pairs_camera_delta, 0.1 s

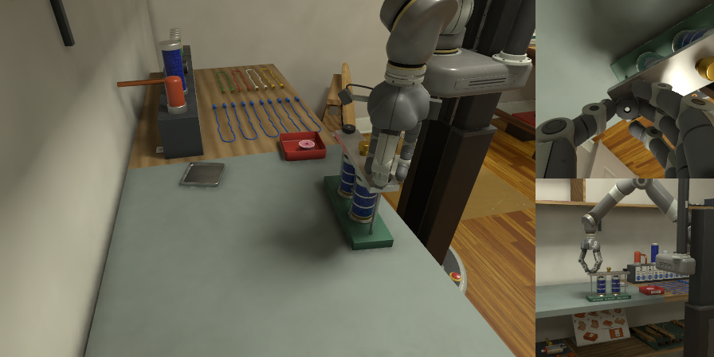R 223 -14 653, 1 83 56, 45 -50 74, 28, tips 0 -23 176, 30 17 177, 0 28 179, -30 17 177. Base. Camera 548, -1 -83 -56

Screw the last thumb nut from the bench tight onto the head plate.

position x=+0 y=+1 z=+1 rotation rx=-0.1 ry=-9.1 rz=-6.2 grip=+6 thumb thumb_x=+0 thumb_y=-3 thumb_z=+0 index index_x=+0 index_y=+4 index_z=+0 middle middle_x=+0 middle_y=+4 middle_z=+0 ring ring_x=+0 ring_y=+4 ring_z=+0 | base forward=+0 left=+0 turn_left=+0.0
